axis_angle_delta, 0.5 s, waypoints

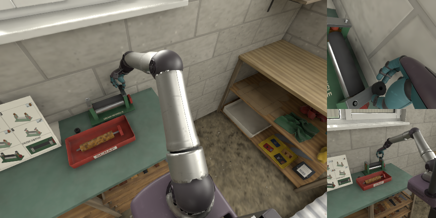R 750 15 157, -1 -2 -100, 81 59 -2, 31, tips 15 23 124, 23 69 125, 5 69 125, -10 42 61, -22 40 55. Base. Camera 10 116 803, 55 -30 -78, -47 -88 0

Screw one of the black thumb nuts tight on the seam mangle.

position: 0.0 -0.4 0.1; rotation: 0.09 -0.04 0.99 14.0; gripper: 3.1; thumb: 0.0 0.0 0.0; index: 0.1 0.1 0.1; middle: 0.1 0.1 0.0; ring: 0.0 -0.1 0.3; little: 0.0 0.0 0.2
base: 0.0 0.0 -0.1
